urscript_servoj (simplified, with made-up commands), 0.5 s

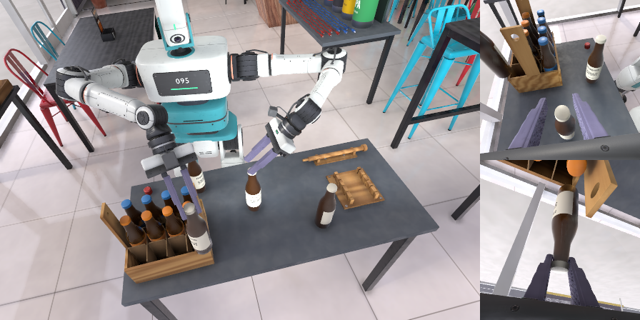R joints 116 8 -107 76 -94 51 50, 648 73 346, 63 31 -71, -44 90 0, 29. L joints 124 81 -122 113 -48 61 -59, 412 230 253, 13 -69 -71, -98 -19 0, 48. Torso joints 351. Base. Camera 1031 239 936, -68 -5 -73, 1 100 -7
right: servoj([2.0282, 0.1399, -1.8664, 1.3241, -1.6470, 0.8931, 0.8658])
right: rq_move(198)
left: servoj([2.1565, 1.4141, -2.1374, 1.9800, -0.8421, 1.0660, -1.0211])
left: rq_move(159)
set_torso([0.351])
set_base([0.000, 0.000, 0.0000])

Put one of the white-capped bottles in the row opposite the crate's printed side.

right: servoj([2.0832, 0.4280, -1.8950, 1.5902, -1.6648, 0.8698, 0.8396])
right: rq_move(254)
left: servoj([2.1540, 1.4149, -2.1391, 1.9805, -0.8433, 1.0635, -1.0236])
set_torso([0.353])
set_base([0.000, 0.000, -0.0003])
